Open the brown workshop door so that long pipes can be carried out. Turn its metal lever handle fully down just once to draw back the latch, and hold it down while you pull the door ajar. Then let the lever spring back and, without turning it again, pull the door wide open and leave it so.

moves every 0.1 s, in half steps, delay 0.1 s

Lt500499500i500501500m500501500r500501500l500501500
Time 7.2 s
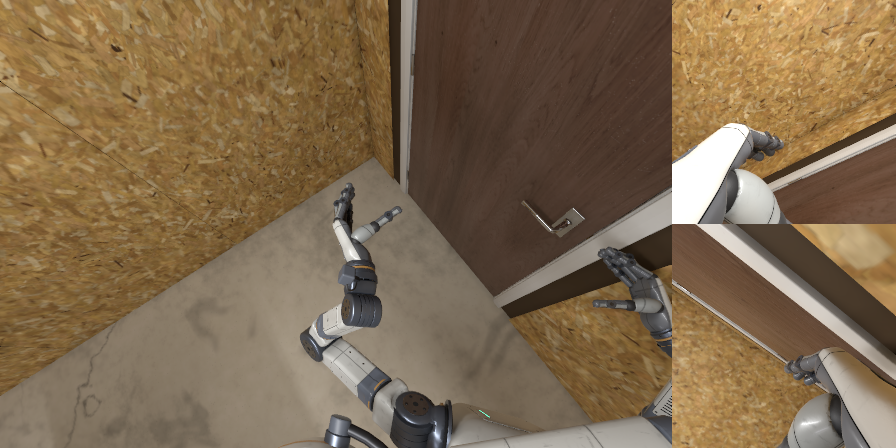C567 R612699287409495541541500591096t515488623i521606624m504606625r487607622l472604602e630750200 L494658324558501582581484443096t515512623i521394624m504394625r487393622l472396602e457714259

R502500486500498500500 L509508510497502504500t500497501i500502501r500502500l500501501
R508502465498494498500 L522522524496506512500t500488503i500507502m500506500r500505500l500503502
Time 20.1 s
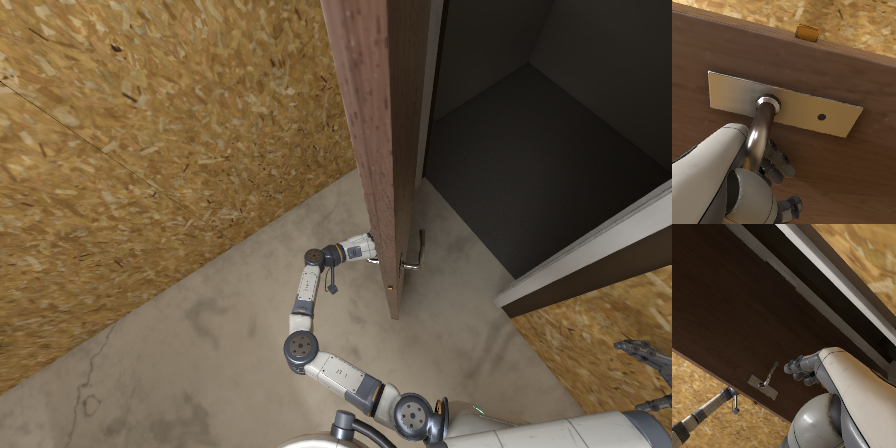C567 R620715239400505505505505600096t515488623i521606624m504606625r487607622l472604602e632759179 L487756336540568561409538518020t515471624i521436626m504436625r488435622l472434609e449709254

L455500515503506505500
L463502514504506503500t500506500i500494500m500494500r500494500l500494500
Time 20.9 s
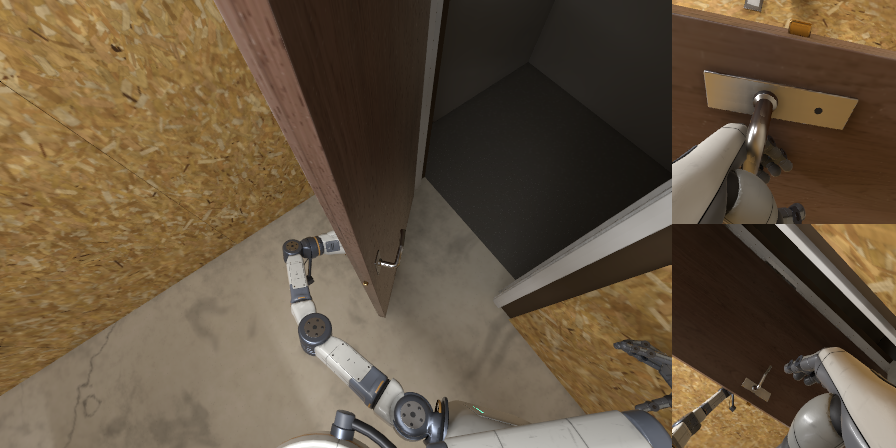C567 R620715239400505505505505600096t515488623i521606624m504606625r487607622l472604602e632759179 L476756340543567561410534525038t515479624i521428626m503424626r488428622l472425609e455712262

L500500498m500500499
L494488489m500501500
L487474480t500503500i500497500m501498500r500497500l500497500
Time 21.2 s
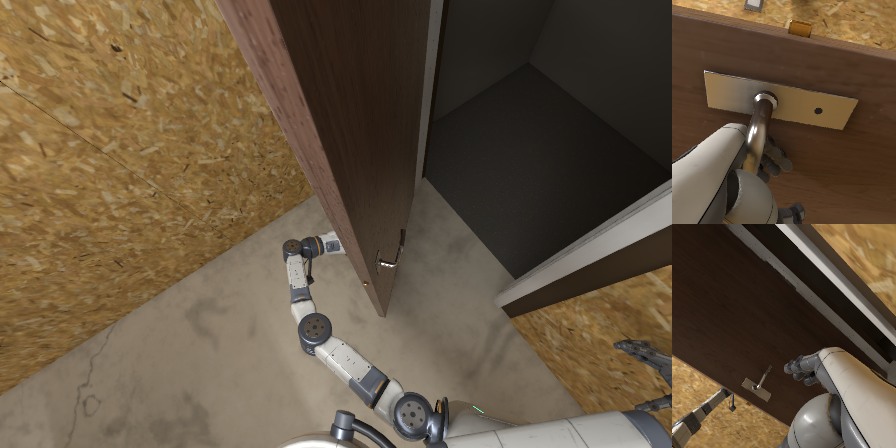C567 R620715239400505505505505600096t515488623i521606624m504606625r487607622l472604602e632759179 L476755339543567561410534525038t515479624i521428626m503425625r488428622l472425609e453711261

L479460470m501499500
L475450466t500506500i500494500m500497500r500494500l500494500
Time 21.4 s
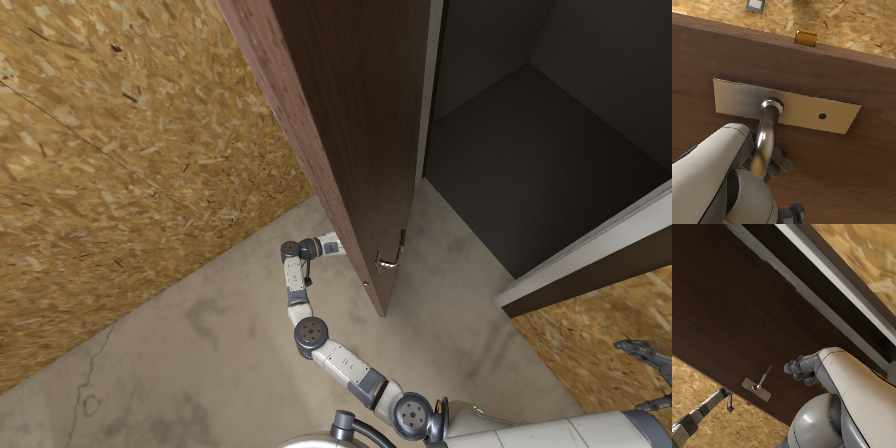C567 R620715239400505505505505600096t515488623i521606624m504606625r487607622l472604602e632759179 L474753337542567561410534525038t515479624i521427626m504424625r488427622l472425609e452710259

L468440460502500502500
L465432456505500505500t500505500i500495500m500496500r500495500l500495500
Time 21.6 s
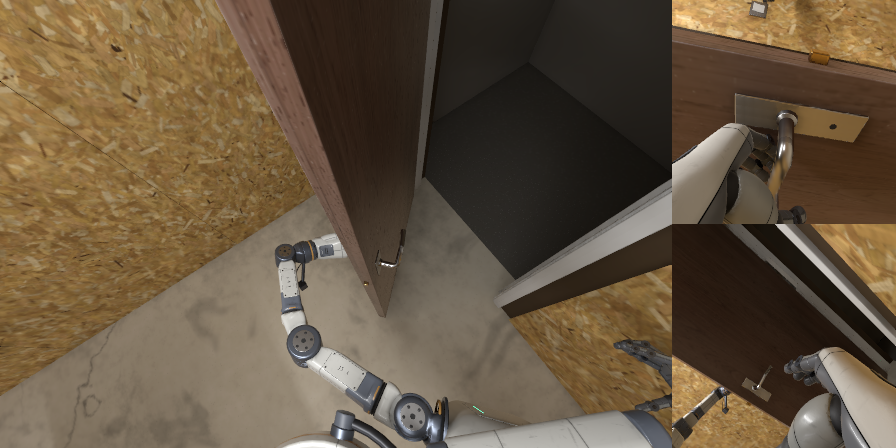C567 R620715239400505505505505600096t515488623i521606624m504606625r487607622l472604602e632759179 L471746332542567561409534525045t515483624i521423626m504423625r488423622l473420609e447706251

L464430449511500508500t500504500i500496500m500496500r500496500l500496500
L462430445514500511500t500505500i500495500m500495500r500495500l500496500
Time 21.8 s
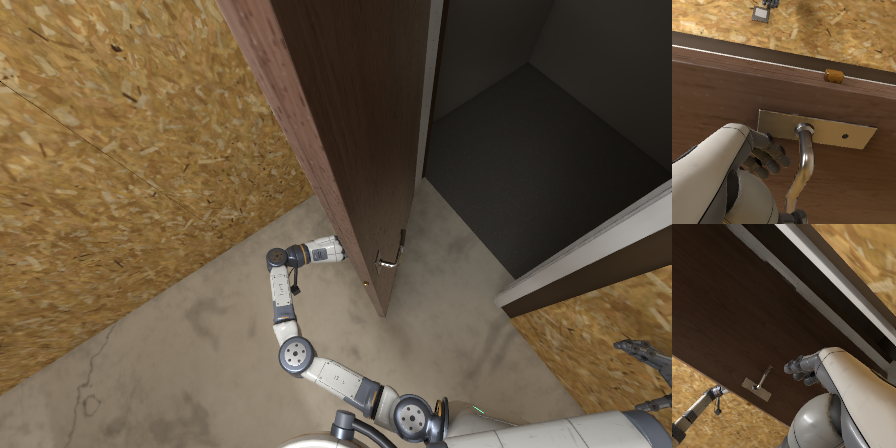C567 R620715239400505505505505600096t515488623i521606624m504606625r487607622l472604602e632759179 L467738327540566563408531526050t515486624i521421626m504420625r488420622l473418609e444704243

L465436443518498513500t500506500i500495500m500495500r500495500l500495500
L468438438522498516500i500495500m500496500r500495500
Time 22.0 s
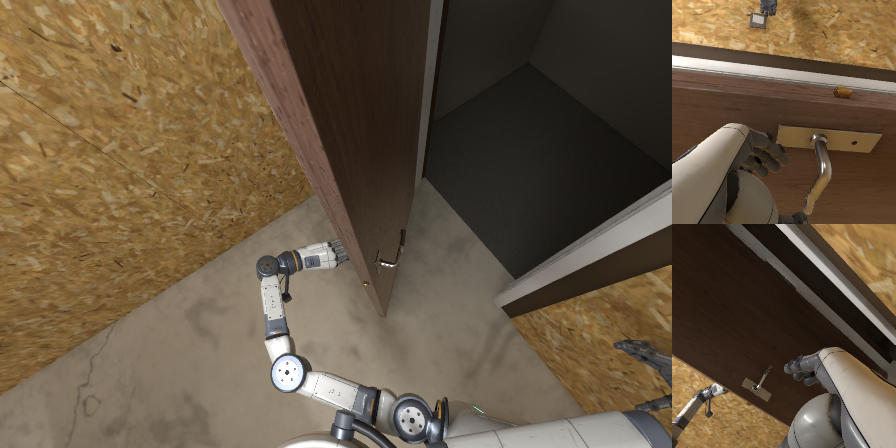C567 R620715239400505505505505600096t515488623i521606624m504606625r487607622l472604602e632759179 L462731321537564567407525527056t515489624i521418626m504417625r488417622l472415609e441704234

L475444431522498516500t500506500i500494500m500494500r500494500l500497500
L484448422524498516500t500505500i500495500m500495500r500495500e495510406
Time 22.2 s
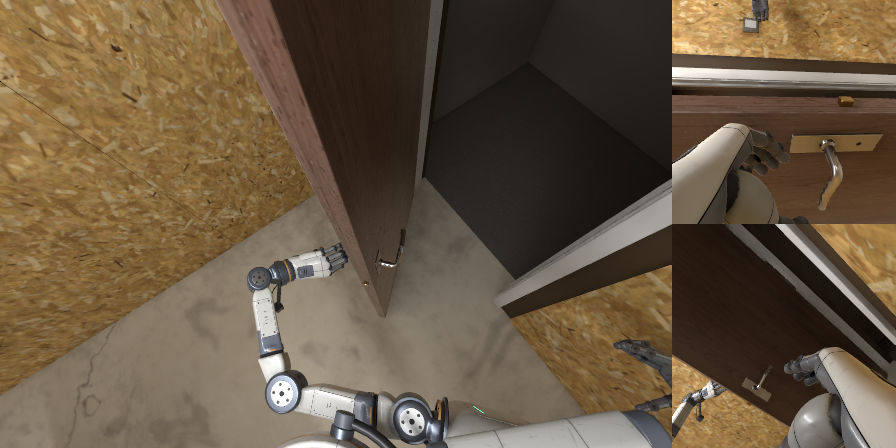C567 R620715239400505505505505600096t515488623i521606624m504606625r487607622l472604602e632759179 L459724314532561573405517528062t515492624i521414626m504415625r488414622l472412609e440704225

L502456417525498518500t500507500i500494500m500493500r500494500l500496499e502516399
L520466416524498516500i500495500m500495500r500495500l500494498e513522399
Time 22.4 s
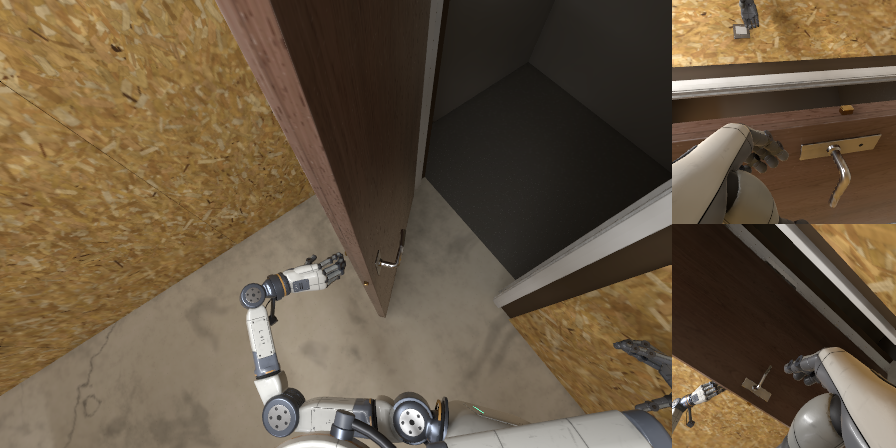C567 R620715239400505505505505600096t515488623i521606624m504606625r487607622l472604602e632759179 L458720307528557577404510528068t514494624i521412626m504412625r488411622l472411609e440705219

L539476421520498513500t501506500i500494500m500494500r500494500l500493497
L558488433514500511500t501506500i500494500m500494500r500494500l500494497
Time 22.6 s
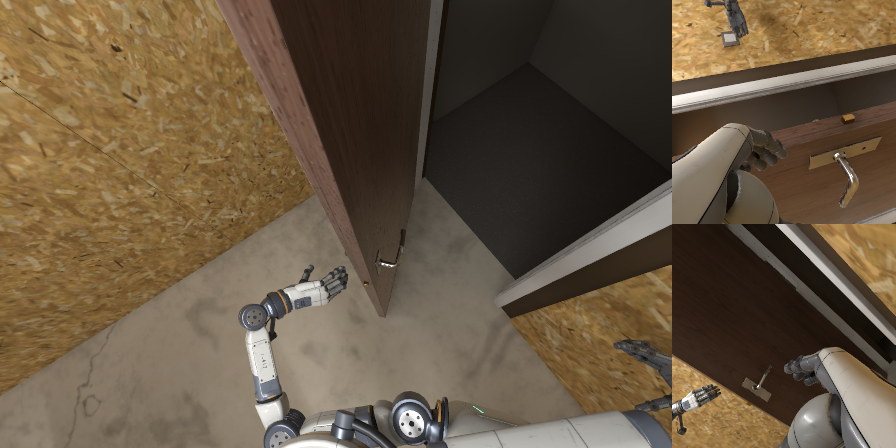C567 R620714239400505505505505600096t515488623i521606624m504606625r487607622l472604602e631758179 L461715296522550584403499526077t515499624i521407626m504407625r488407622l472406608e443708202

L564494456509500508500t500505500r500495500
L565498472506500503500t500504500i500497500m500496500r500496500l499495498
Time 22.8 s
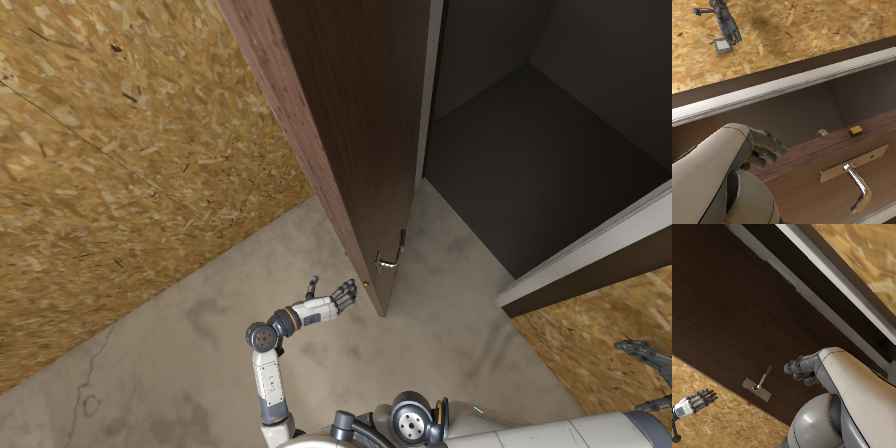C567 R620715239400505505505505600096t515488623i521606624m504606625r487607622l472604602e631758179 L467714289519547586403493525085t515503624i521403626m504403625r488403622l473405607e445709195

L557500487502502500500m500498500
L543500497e500504498
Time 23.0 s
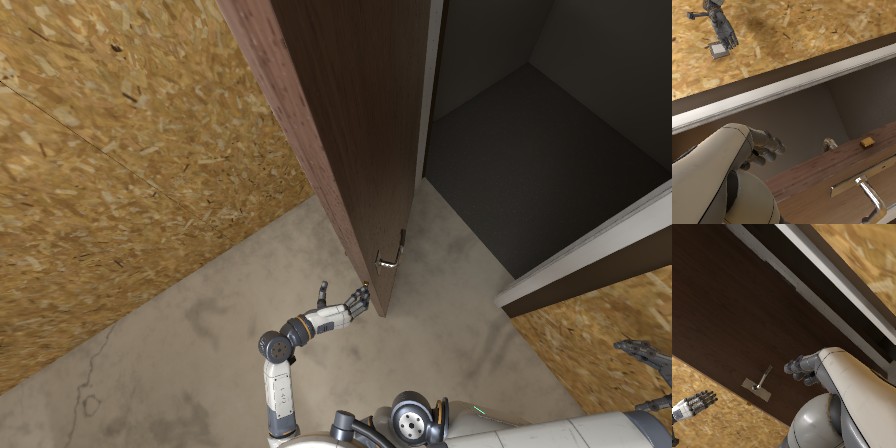C567 R620715239400505505505505600096t515488623i521606624m504606625r487607622l472604602e631758179 L474714287518545587403492525089t515505624i521401626m504401625r488401622l473403606e446709193

L530500515e493500517
L519500532e487496530
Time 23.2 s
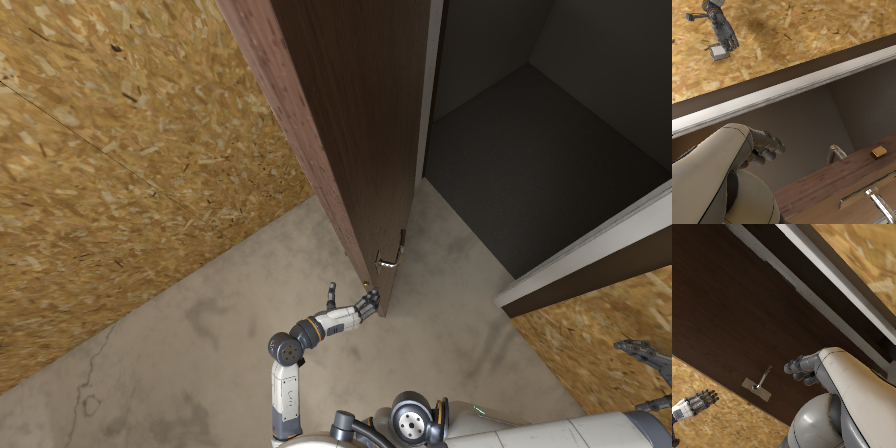C567 R620715239400505505505505600096t515488623i521606624m504606625r487607622l472604602e631758179 L478714288519546587404492525090t515506624i521401626m504401625r488400622l472400605e445710194

L513502543
L512500549
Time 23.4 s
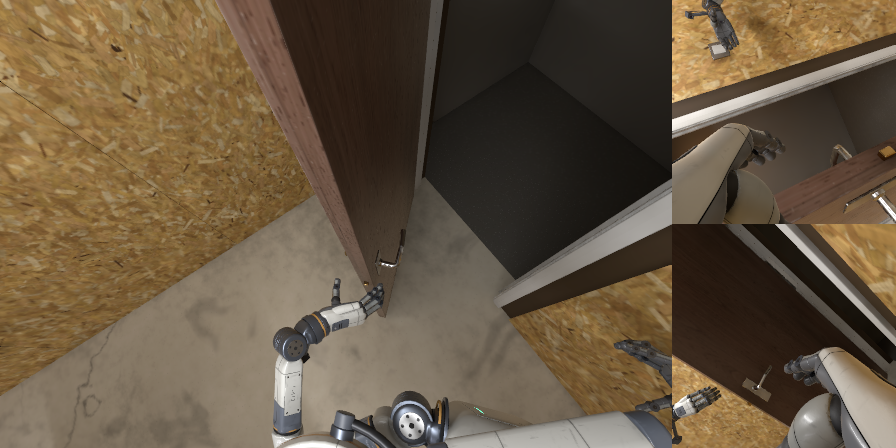C567 R620715239400505505505505600096t515488623i521606624m504606625r487607622l472604602e631759179 L480714292519546587404492526090t515506624i521401626m504401625r488400622l472400605e444708198

L511498557
L500500559502498500500
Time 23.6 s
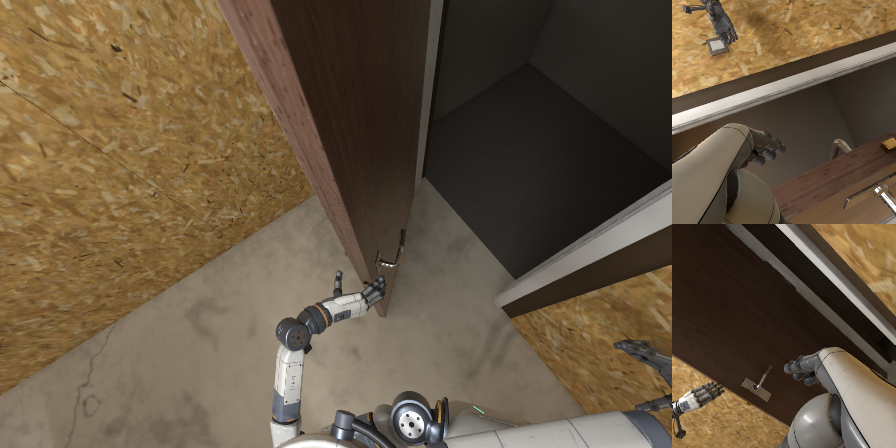C567 R620715239400505505505505600096t515488623i521606624m504606625r487607622l472604602e632758179 L481714297520546587404492526090t515506624i521401626m504401625r488400622l472400605e442707204

L472504546500494498500
L444504529497488491500
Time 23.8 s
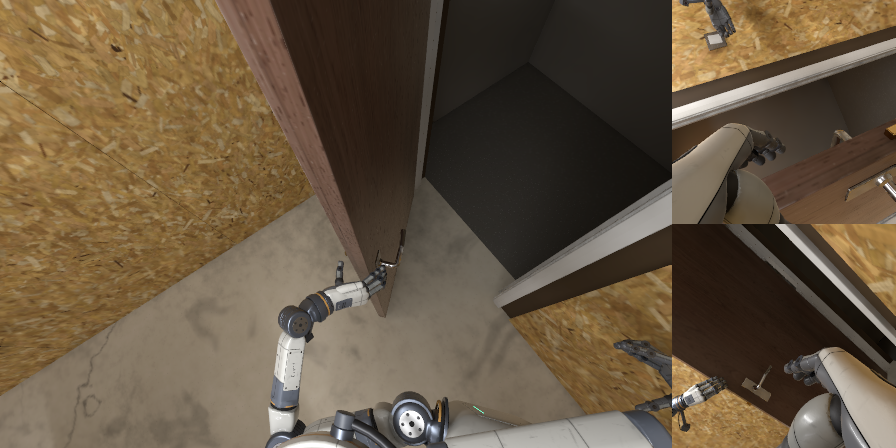C567 R620715239400505505505505600096t515488623i521606624m504606625r487607622l472604602e632758179 L481714304519545587403492525090t515506624i521401626m504401625r488400622l472400605e441706208

L430506517494480487500e501506494
L417508515493470483500e503508484
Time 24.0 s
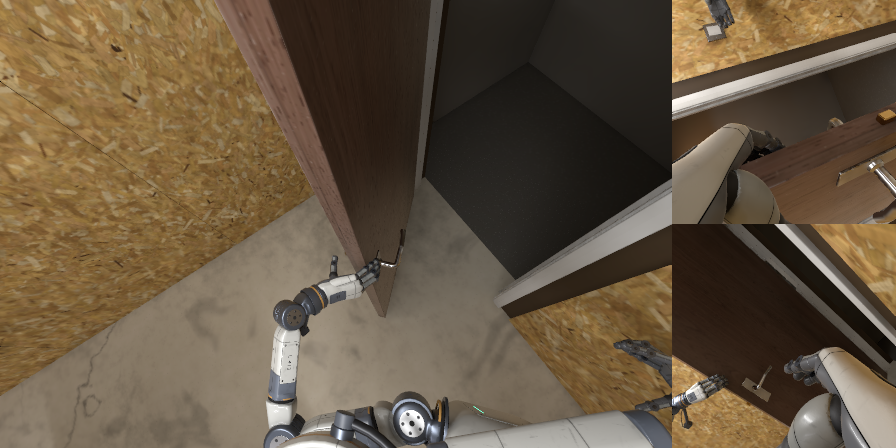C567 R620715239400505505505505600096t515488623i521606624m504606625r487607622l472604602e632759179 L475714306516546587402496521090t515506624i521401626m504401625r488400622l473397603e441706208

L418510515491468478500l499504502e503506482
Re496498499 L427510512491470478500e502506488
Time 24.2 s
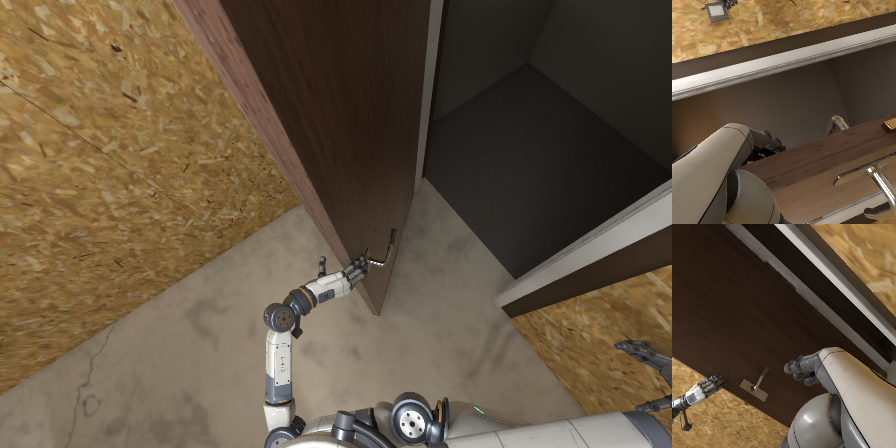C567 R620715239400505505505505600096t515488623i521606624m504606625r487607622l472604602e632759179 L465715307509547588400504509090t515506624i521401626m504401625r488400622l472399604e441707206

L435510512493470479500
L435510514495468479500l500499500
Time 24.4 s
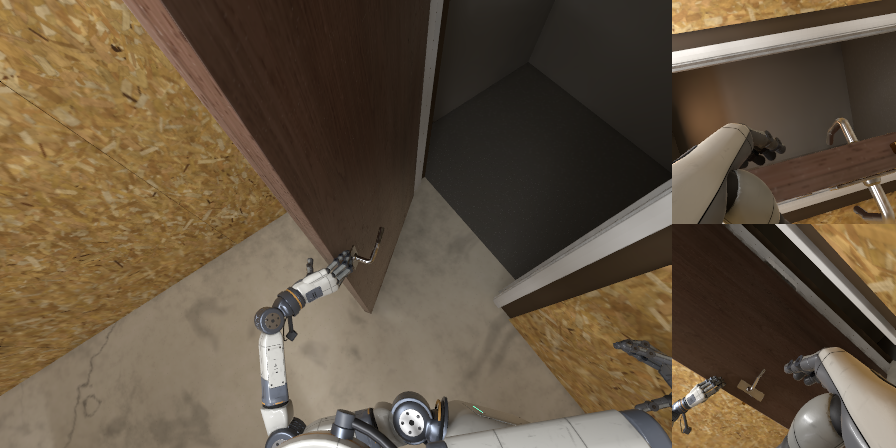C567 R620714239400505505505505600096t515488623i521606624m504606625r487607622l472604602e632758179 L457716308504549587401512498090t515506624i521401626m504401625r488400622l472401605e442707205

L437512516495470481500
L438510518495470481500
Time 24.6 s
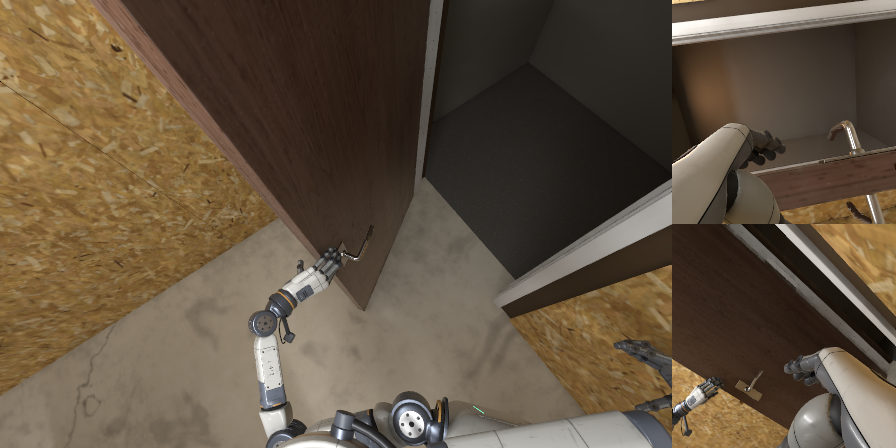C567 R620715239400505505505505600096t515488623i521606624m504606625r487607622l472604602e632759179 L450718310498551586403520486090t515506624i521401626m504401625r488400622l472400605e442707205

L440510520497470481500
L439508524497468479500
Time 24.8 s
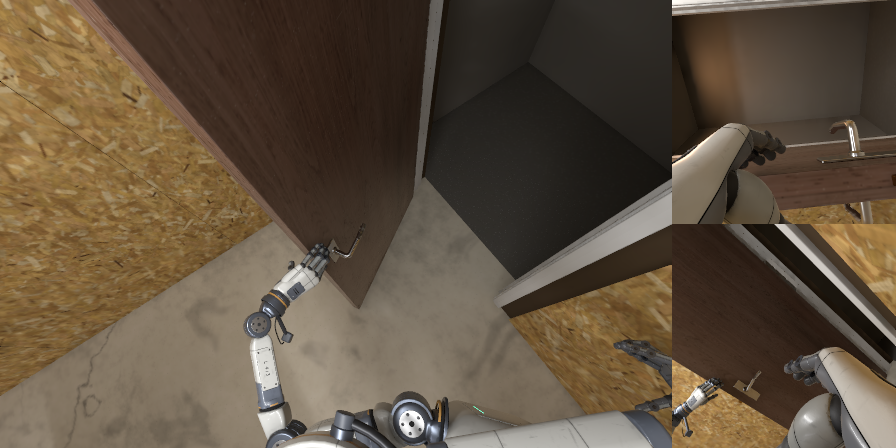C567 R620715239400505505505505600096t515488623i521606624m504606625r487607622l472604602e632759179 L443719312492553585407527475090t515506624i521401626m504401625r488400622l472401605e442707206

L441508527499468480500
L438510530499468482500e497506516
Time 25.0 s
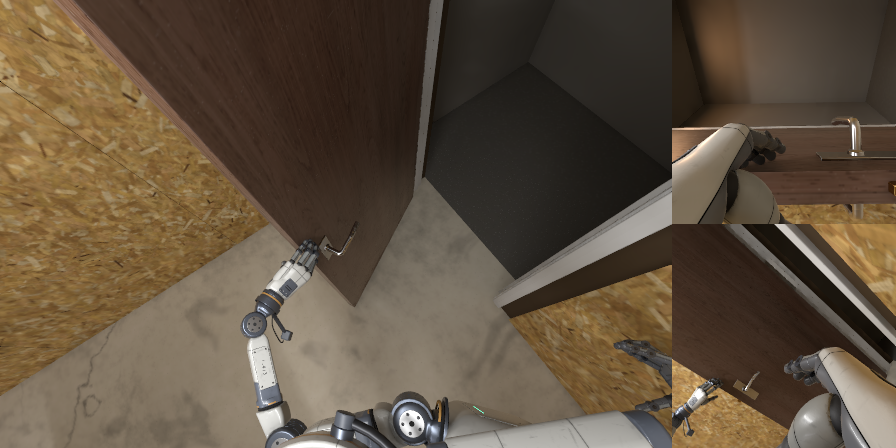C567 R620715239400505505505505600096t515488623i521606624m504606625r487607622l472604602e632759179 L436720314487554583413534464090t515506624i521401626m504401625r488399622l473400605e441707207

L442510533499468480500r499502500
L447508536499468480500
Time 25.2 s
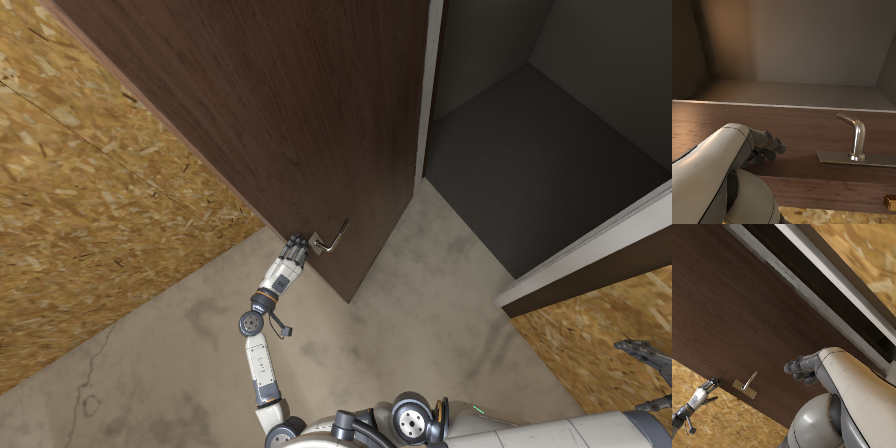C567 R620715239400505505505505600096t515488623i521606624m504606625r487607622l472604602e632759179 L429721318481556581421540454090t515506624i521401626m504401625r488399622l473401605e441708209

L449508538501468482500r500501500
L449508540503470482500
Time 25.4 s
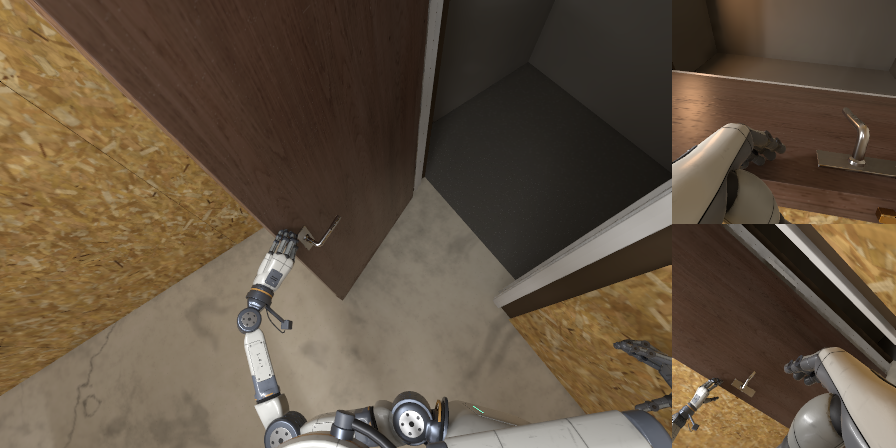C567 R620715239400505505505505600096t515488623i521606624m504606625r487607622l472604602e632759179 L423722322476557578430546445090t515506624i521401626m504401625r487401622l472401605e440707212

L450506542503470482500
L452506545503470482500
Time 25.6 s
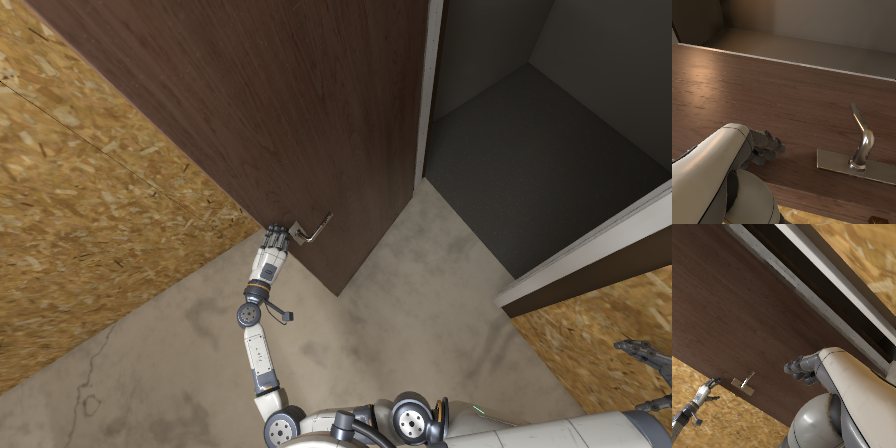C567 R620715239400505505505505600096t515488623i521606624m504606625r487607622l472604602e632759179 L418723325473558577438550440090t515506624i521401626m504401625r488400621l472401605e440707214

L458506544503472484500
L462504544502472486500
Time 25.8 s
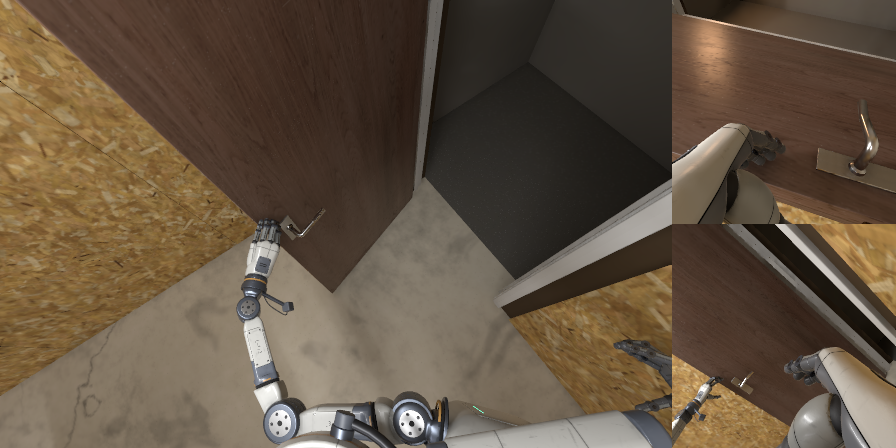C567 R620715239400505505505505600096t515488623i521606624m504606625r487607622l472604602e632759179 L413723330468560574449555434090t515506624i521401626m504401625r488400622l472401605e440706218

L467504543502474486500
L469504541504476487500
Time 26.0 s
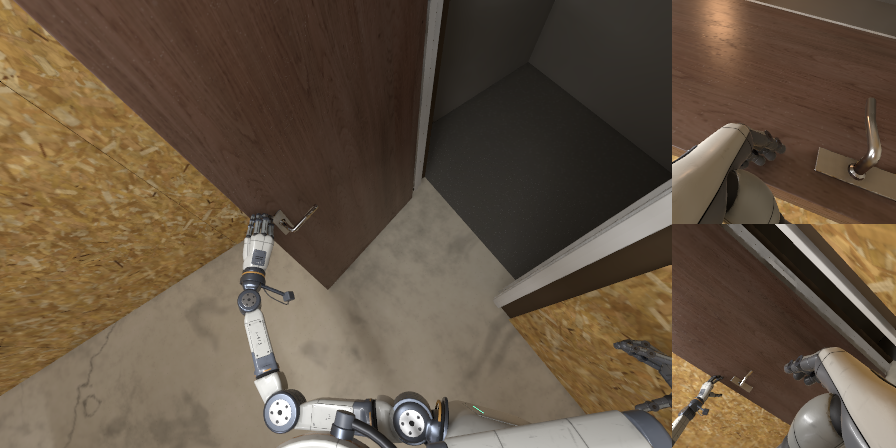C567 R620715239400505505505505600096t515488623i521606624m504606625r487607622l472604602e632759179 L408724334464561571459558429090t515506624i521401626m504401625r488400622l472401605e440706223

L471502538504480488500
L473500538504480490500
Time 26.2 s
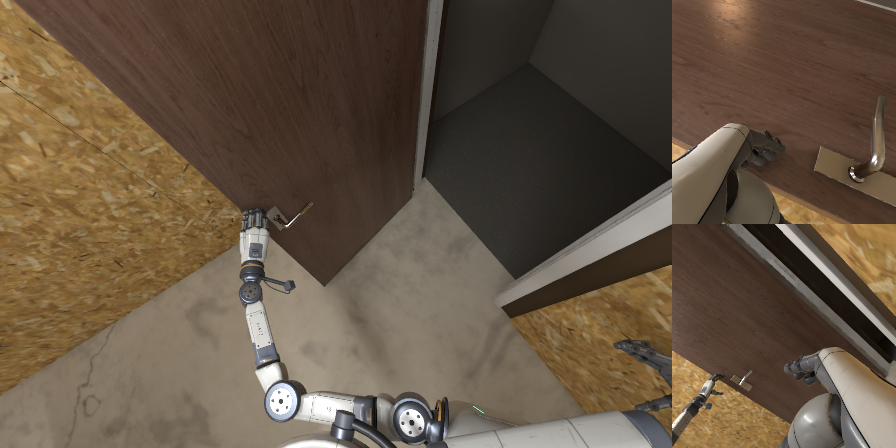C567 R620715239400505505505505600096t515488623i521606624m504606625r487607622l472604602e632759179 L403725340461562568471562427090t515506624i521401626m504401625r488400622l472401605e441705231

L476502537504480490500
L478502533503482492500r500499500
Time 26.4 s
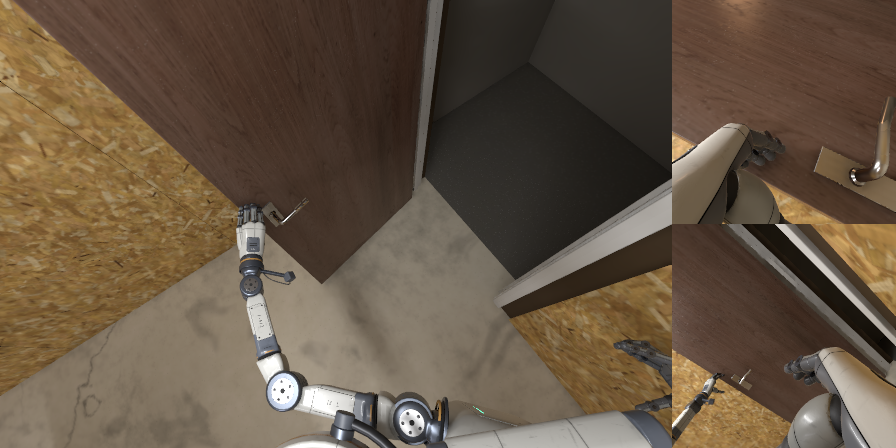C567 R620715239400505505505505600096t515488623i521606624m504606625r487607622l472604602e632759179 L400724344458563565479563426090t515506624i521401626m504401625r488401622l472401605e442705235

L481502529503486492500
L485500528503488494500
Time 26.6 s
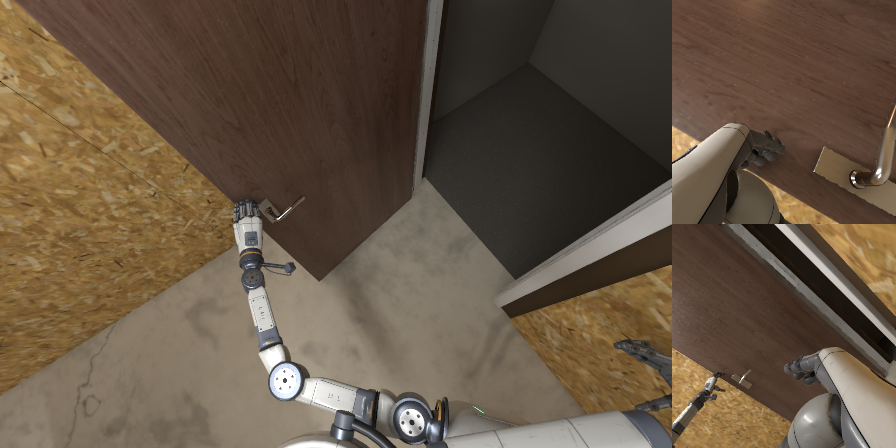C567 R620715239400505505505505600096t515488623i521606624m504606625r487607622l472604602e632759179 L398725347456564564486565425090t515506624i521401626m504401625r488400622l472401605e443704240

L486500526501488494500
L488502522501490494500
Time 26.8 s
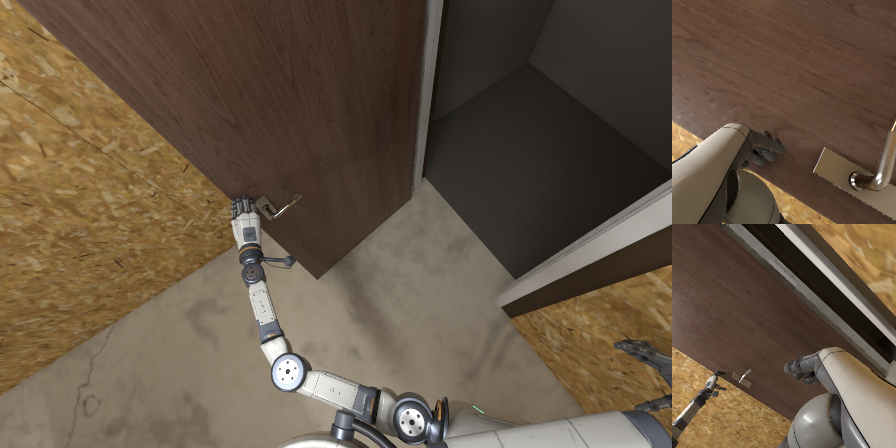C567 R620715239400505505505505600096t515488623i521606624m504606625r487607622l472604602e632759179 L396725350455564562491566425090t515506624i521401626m504401625r488400622l472401605e444704244

L491500519503490496500
L493500515502492498500
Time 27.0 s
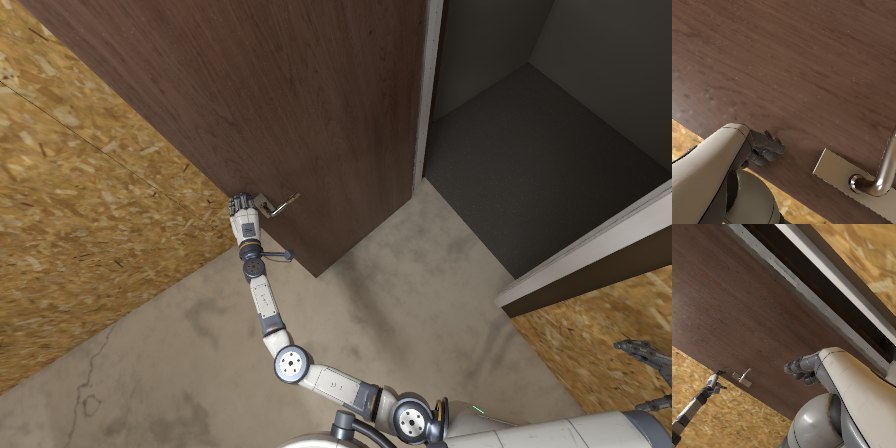C567 R620715239400505505505505600096t515488623i521606624m504606625r487607622l472604602e632759179 L395725352454565561495566425090t515506624i521401626m504401625r488400622l472401605e445704247

L497500508
hold
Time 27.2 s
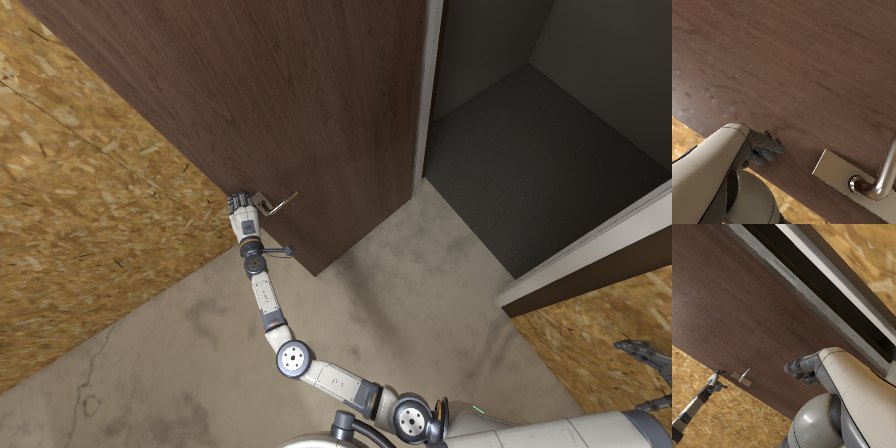C567 R620715239400505505505505600096t515488623i521606624m504606625r487607622l472604602e632759179 L394725354453565560497567426090t515506624i521401626m504401625r488400622l472401605e446704248

hold
hold
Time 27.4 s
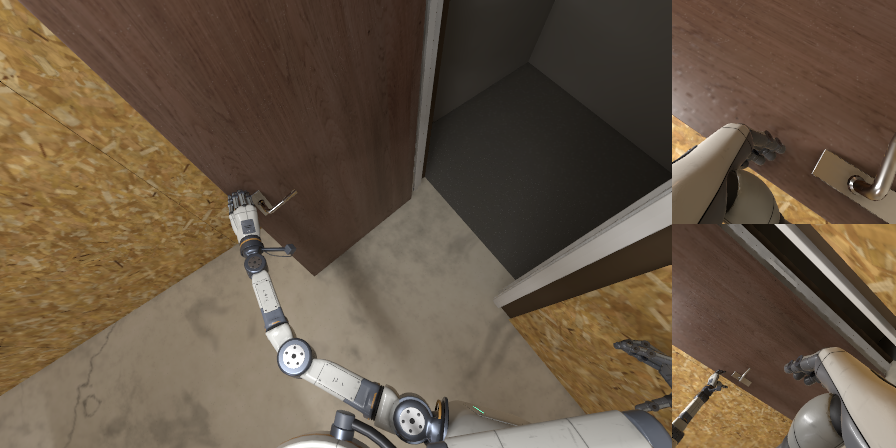C567 R620715239400505505505505600096t515488623i521606624m504606625r487607622l472604602e632759179 L394725354453565560497567426090t515506624i521401626m504401625r488400622l472401605e446704248

hold
hold
L503498496
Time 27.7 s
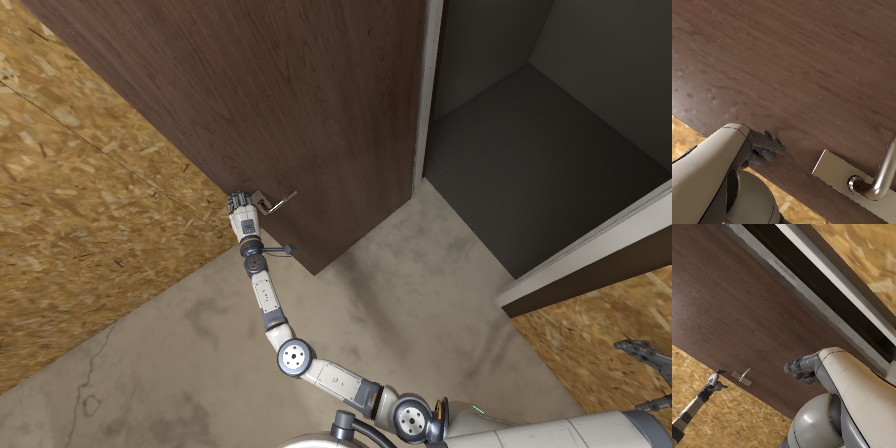C567 R620715239400505505505505600096t515488623i521606624m504606625r487607622l472604602e632759179 L394725354453565560497567426090t515506624i521401626m504401625r488400622l472401605e446704248

L506498491
L506498489
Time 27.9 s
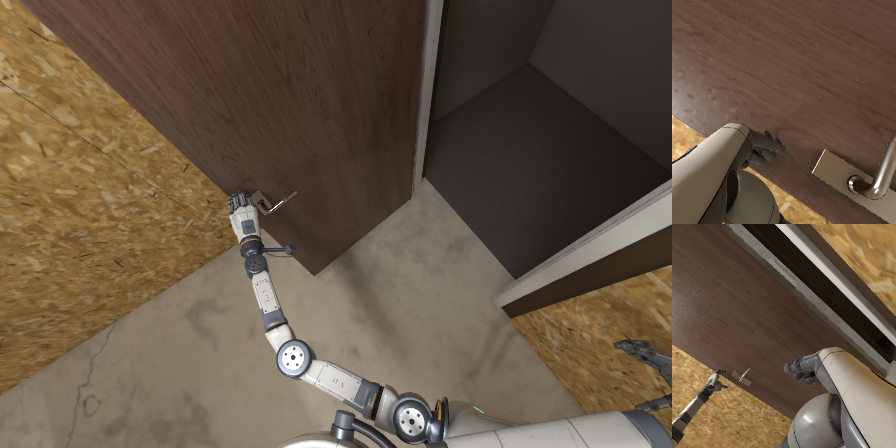C567 R620715239400505505505505600096t515488623i521606624m504606625r487607622l472604602e632759179 L395725353453564560497567426090t515506624i521401626m504401625r488400622l472401605e445704247

L506496489
L506492491e493494483
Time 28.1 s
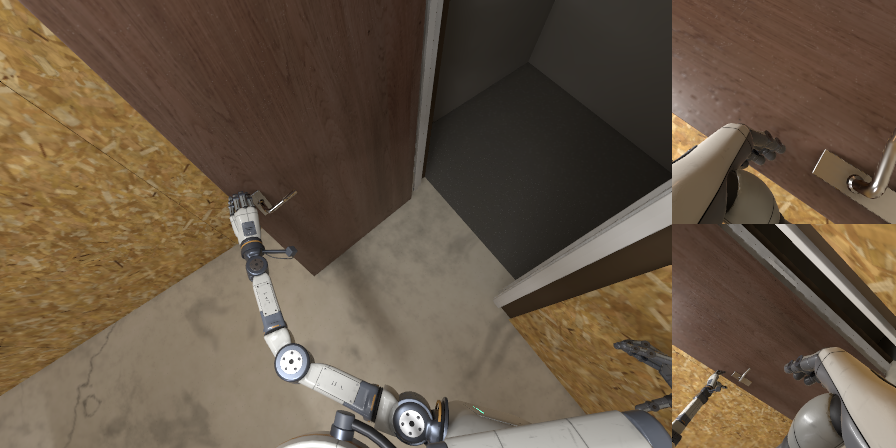C567 R620715239400505505505505600096t515488623i521606624m504606625r487607622l472604602e632759179 L395725352453564560497567426090t515506624i521401626m504401625r488400622l472401605e444704245

L506496491500500500500e494496485
L508506491e494504487
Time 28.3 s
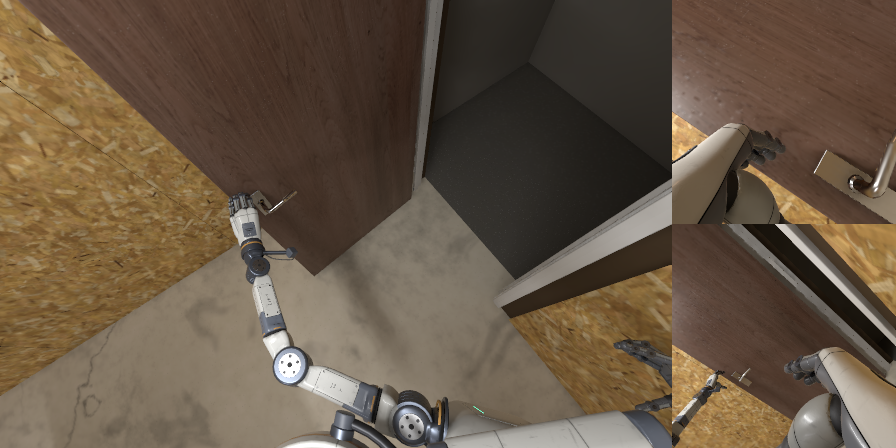C567 R620715239400505505505505600096t515488623i521606624m504606625r487607622l472604602e631758179 L396724351453564560497567426090t515506624i521401626m504401625r488400622l472401605e444703243

L511510492e494510485
L513506492498500498500e494510485
